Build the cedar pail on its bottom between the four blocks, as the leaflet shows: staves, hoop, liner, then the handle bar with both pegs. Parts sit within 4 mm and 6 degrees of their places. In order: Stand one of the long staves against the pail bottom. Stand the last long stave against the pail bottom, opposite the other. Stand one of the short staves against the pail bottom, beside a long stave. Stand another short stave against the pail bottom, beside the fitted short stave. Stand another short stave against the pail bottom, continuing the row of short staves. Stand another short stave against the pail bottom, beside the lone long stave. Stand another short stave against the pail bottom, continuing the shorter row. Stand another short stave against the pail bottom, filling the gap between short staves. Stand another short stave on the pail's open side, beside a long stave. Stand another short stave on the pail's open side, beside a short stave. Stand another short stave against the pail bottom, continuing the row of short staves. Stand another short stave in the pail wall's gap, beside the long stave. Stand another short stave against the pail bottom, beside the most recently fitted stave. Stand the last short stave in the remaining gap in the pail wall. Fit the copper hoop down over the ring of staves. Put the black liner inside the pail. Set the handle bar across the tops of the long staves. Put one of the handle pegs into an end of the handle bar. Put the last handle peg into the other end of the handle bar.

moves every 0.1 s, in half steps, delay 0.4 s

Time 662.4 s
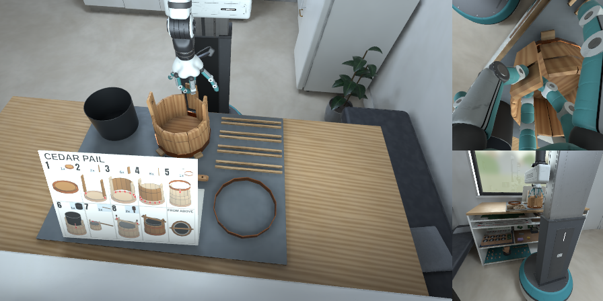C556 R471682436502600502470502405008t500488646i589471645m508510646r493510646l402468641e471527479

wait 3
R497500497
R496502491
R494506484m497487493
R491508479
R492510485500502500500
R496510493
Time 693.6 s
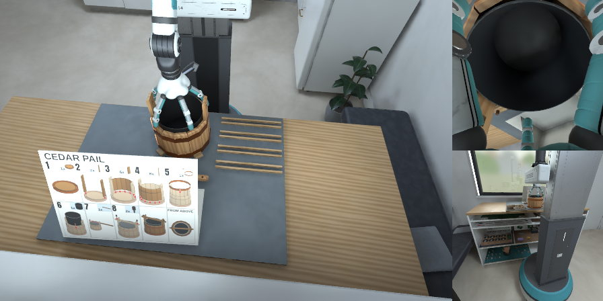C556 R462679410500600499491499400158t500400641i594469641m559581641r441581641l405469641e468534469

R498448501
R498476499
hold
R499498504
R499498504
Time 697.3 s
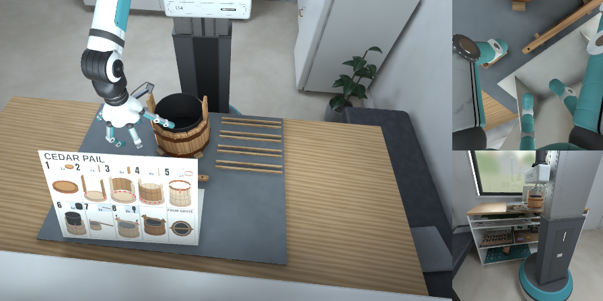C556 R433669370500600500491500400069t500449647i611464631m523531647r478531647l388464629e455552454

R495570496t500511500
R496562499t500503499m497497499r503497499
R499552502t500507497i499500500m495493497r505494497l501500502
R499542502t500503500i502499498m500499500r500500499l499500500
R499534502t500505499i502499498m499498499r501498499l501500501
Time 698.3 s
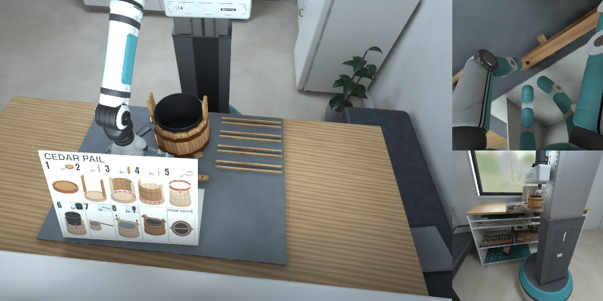C556 R429703365500600500491500400030t500475646i610464632m513518646r487518645l387463629e450577443

hold
Ri502499498m500501500
R502504501i502499498
R504512501
R502520501i504499496
R500522500500502500500
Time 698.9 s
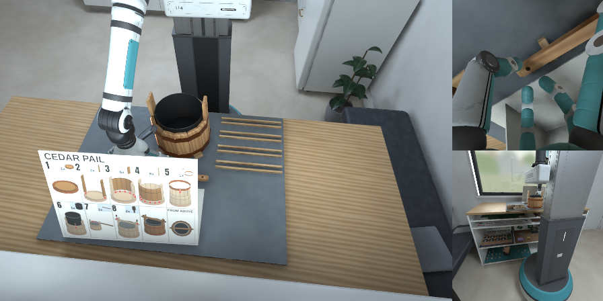C556 R429706365500600499491499400033t500475647i610464632m515520647r485520646l387463629e450579442

R501522502
R501518502500500500500
R499510502
hold
hold
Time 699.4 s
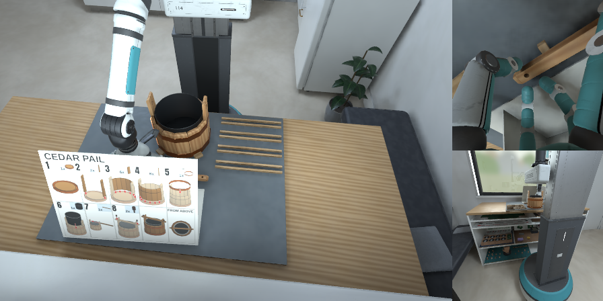C556 R430711365500600500490500401033t500475647i610464632m514520647r486520646l387463629e450583441

hold
hold
hold
R501498502
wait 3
Rt500512500i505498495m496494500r505494500
Rt500514499m495493500
Rt500515497i505498495m495492499r505493499
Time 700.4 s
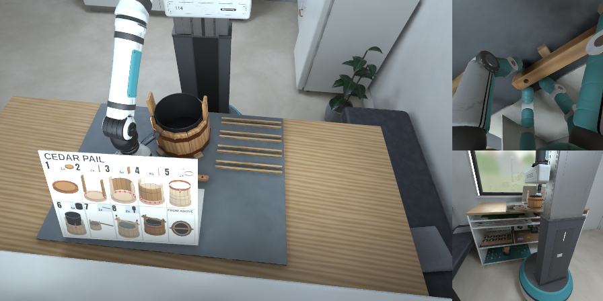C556 R430713365500600500490500400033t500475647i610464632m514520647r486520646l387463629e450585441

Rt500519492i505498494m493491496r506491497
Rt500520491i504499496m493489495r506490496
Rt500520491r505489496
Rt500521488i503499496
Rt500521488i501500498
Rm495486494r505486494
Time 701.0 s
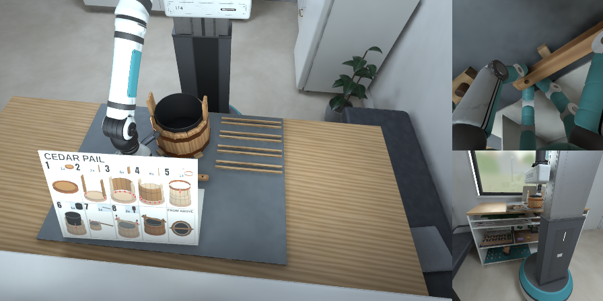C556 R430713365500600500490500400019t500486647i614463628m511516648r489516647l387463629e450585441

Rt500519488i503499496
hold
hold
R499492502
R499482502
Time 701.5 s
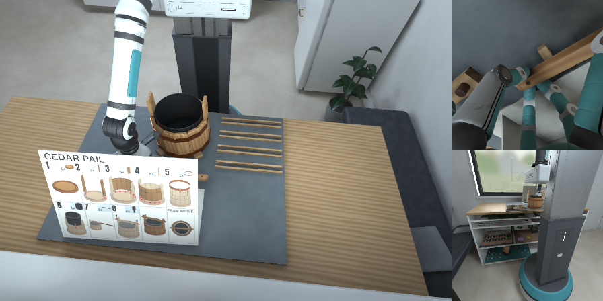C556 R430713365500600500490500400019t500491648i614463628m510519649r490519649l387463629e450585441

R499468502
R499456502
R499440502
R495428503
R488418505501500498500
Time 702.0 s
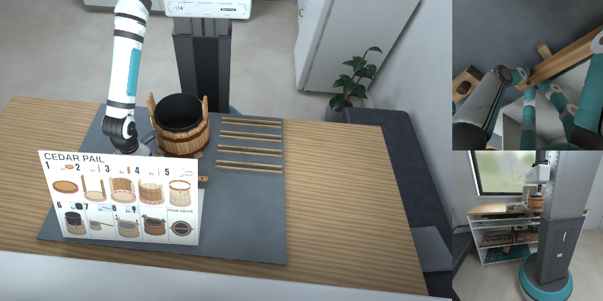C556 R430712365500600500490500400019t500491647i615463627m510519649r490519649l387463629e450584441

R481416507
R470420510
R457424513
R443436517502500499500
R432448520
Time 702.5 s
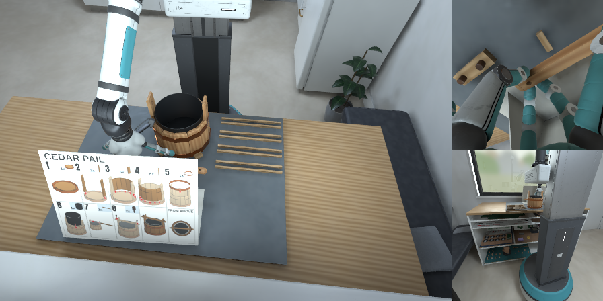C556 R429695365500600500490500400019t500491647i615463627m510519650r490519649l387463629e451572445

R425462523501500498500
R419472523
R412484525
R411492527
R411494527501502498500
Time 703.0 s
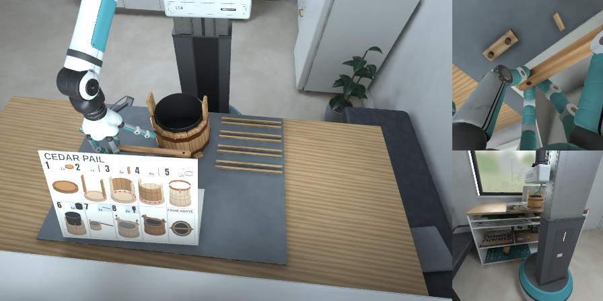C556 R416676368501600500490501400019t500491647i615463627m510519650r490519649l387463629e446562451

R413498529
R417498535
R424498543
R439498554500500500500
R455498564
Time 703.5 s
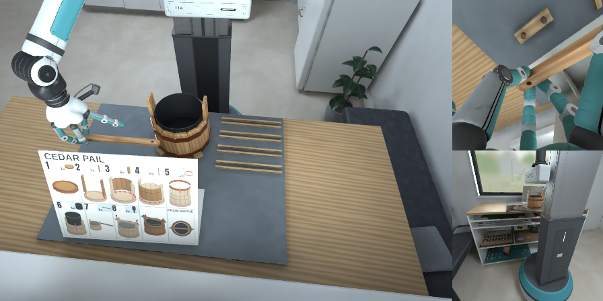C556 R392672374503600500490501401019t500491647i615463627m510519650r490519649l387463629e434564455

R474496576500500500500
R491496583
R507496587501500498500
R517498588
R518498576
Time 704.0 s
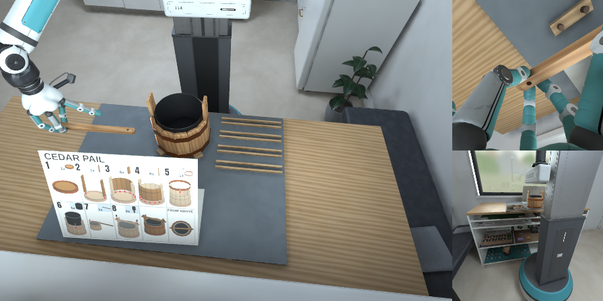C556 R372672387503600501490501401019t500491647i615463627m510519650r490519649l387463629e425565461

R516498563502502499500
R514498546
R510498532501500498500
R505496518
hold
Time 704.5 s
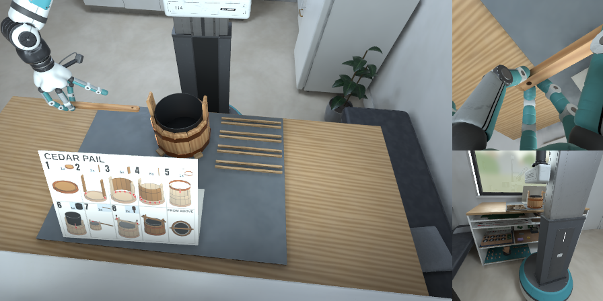C556 R373672408504600500490501401019t500491647i615463627m510519650r490519649l387463629e426550472

hold
hold
hold
hold
hold
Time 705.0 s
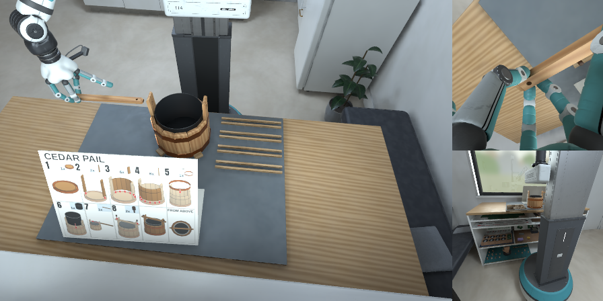C556 R375672417505600501489501401019t500491647i615463627m510519650r490519649l387463629e427546475

hold
R503498503
R503498503498500501500
R505498505493500502500
R505498505491500502500
R506498508491498504500
R506498508490498506500
R506498508491500504500
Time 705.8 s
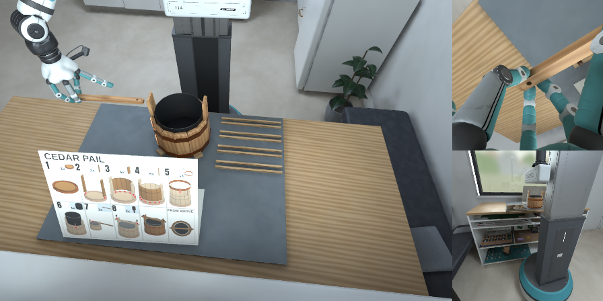C556 R376672417505600500489500401019t500491647i615463627m510519650r490519649l387463629e427546475

R505498505491500502500
R503498505493498502500
R505498504496500501500
R510498503
R516498500
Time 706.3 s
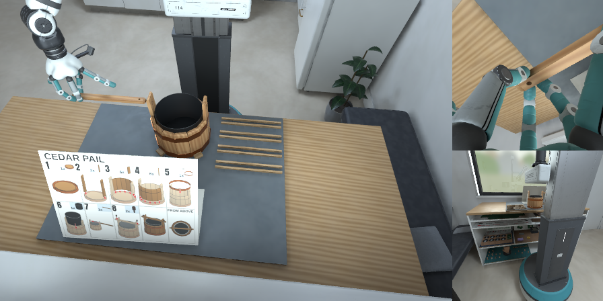C556 R377672418502600492490492401019t500491647i615463627m510519650r490519649l387463629e428542478

R521498500
R523498500
R523498500
R525498499
R534498499
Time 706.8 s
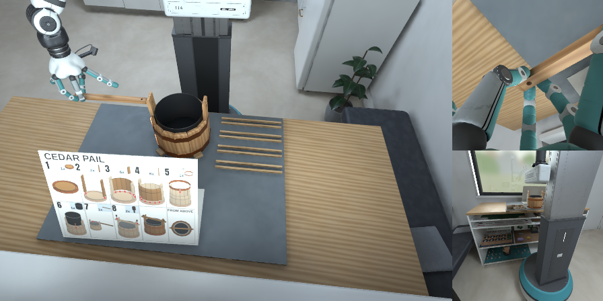C556 R378672418501599488490489401019t500491647i615463627m510519650r490519649l387463629e430541479

R546498498
R553498496
R555496497
R557498497
R555498497
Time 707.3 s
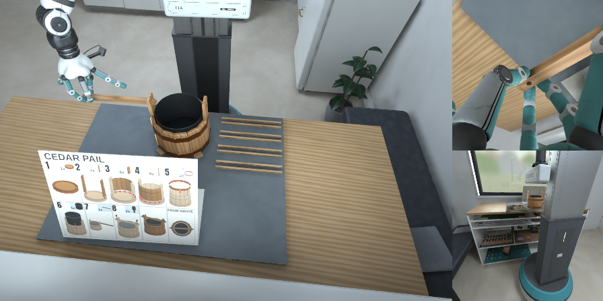C556 R387673418501599488490489401019t500491647i615463627m510519650r490519649l387463629e433538479

R555498497
R555498497
R553498496
R555498497
R555498497
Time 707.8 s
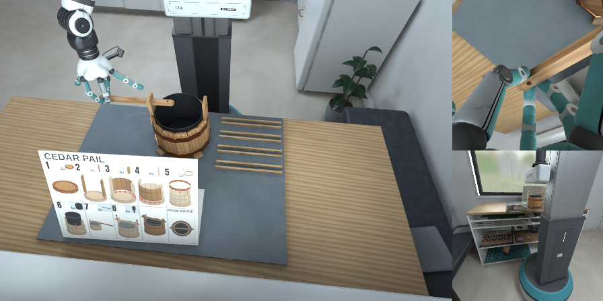C556 R402673416501599489490489401019t500491647i615463627m510519650r490519649l387463629e440535479

R553498496
R546498498
R536498498
R521498500
hold
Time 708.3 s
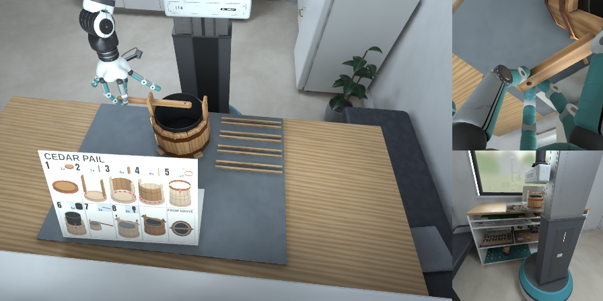C556 R417672415501599488490489401019t500491647i615463627m509519649r491520649l387463629e447532479

hold
hold
hold
hold
R498500501
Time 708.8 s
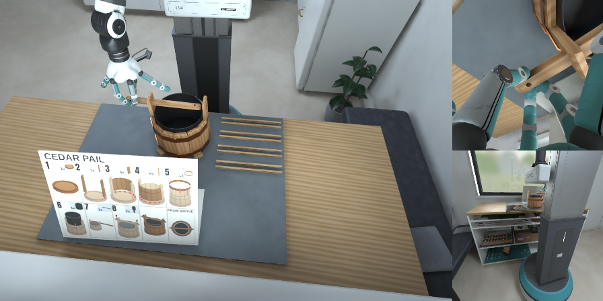C556 R424672414501599488490489401018t500492647i615463627m509520649r491520649l387463629e451531479

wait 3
R501498502501500498500
R506500502502500494500
R510500501
R514500502
R518498501
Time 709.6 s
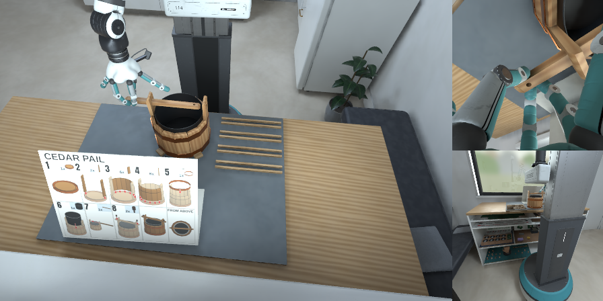C556 R423673414501599488490489401018t500492647i615463627m509520649r491520649l387463629e451531479

R518498501
R518498501
R516498500
hold
hold
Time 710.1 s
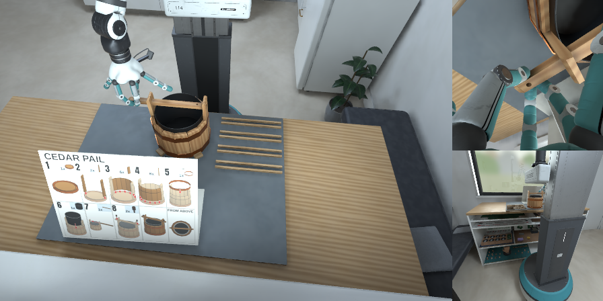C556 R427673414504599489490490401018t500492647i615463627m509520649r491520649l387463629e451531478

hold
Rt500509495i502499498m498492497r502492497
Rt500501500i501500500m500499500r500499500
Rt500499500m501500500r499500500
Rm501501500r499501500
Rt500500499
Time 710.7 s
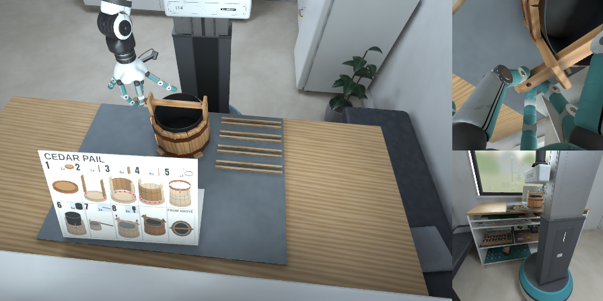C556 R430673414504599489490490401018t500492647i615463627m509520649r491520649l387463629e453530478

Rt500500499m501501499r499501499
Rt500495499m503503499r497503499
Rt500488499i498500502m506503498r494503498
Rt500486499m506502498r494502498
Rt500491500m504499499r496499499
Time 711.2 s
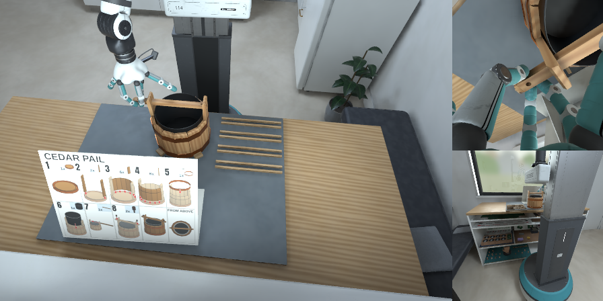C556 R430673414504599489490490401022t500489648i615463627m509521650r491522650l387463629e453530478

Rt500497500m501498499r499498499
Rm499497499r501497499
R498498501m498497499r501497499
R489498501503500497500
R479498502505498495500
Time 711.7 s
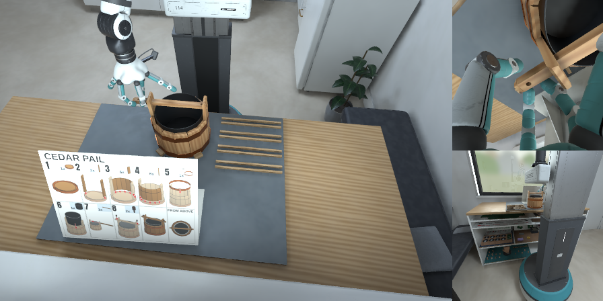C556 R430673414504599489490490401037t500476646i613463628m515523647r485523647l387463629e453530478

R471498500506498493500m500499500
R466498501506500493500
R465498500506500493500
R466498501506498493500
R468498501506498493500
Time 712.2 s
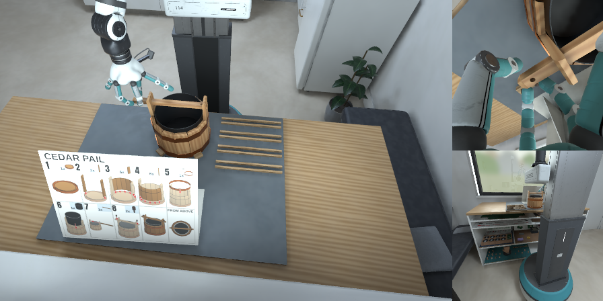C556 R427673414506599492491493401033t500476646i613463629m514520646r485520646l387463629e451531478

R475498508504500495500
R489500518503500497500
R498498522
R504498522
R510498517
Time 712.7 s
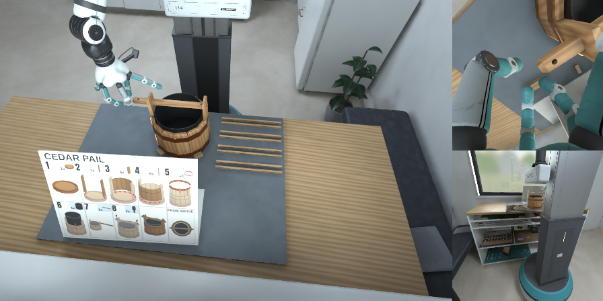C556 R418673414513599498491499400033t500476646i613463629m514520646r485520646l387463629e445535475

R514498508
R516498502
R516498500
R516498500
R516498500
